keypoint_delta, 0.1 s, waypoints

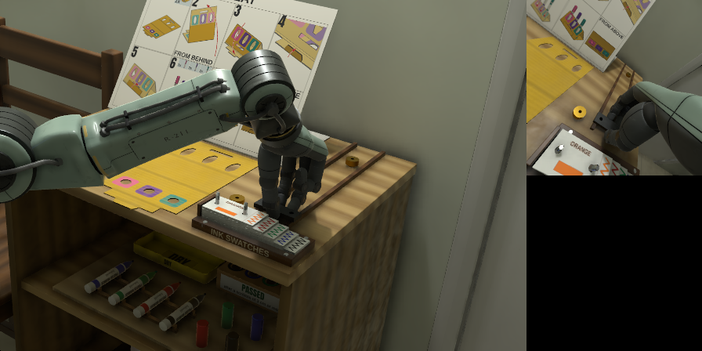R 73 514 981, -1 100 0, 54 0 84, 19, tips 20 37 148, 31 75 150, 8 75 150, -13 48 73. Camera 537, 4 43 90, 100 -9 0

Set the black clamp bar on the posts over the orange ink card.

R498482500510499510495499487t501514496i499492498m500492497r500501496
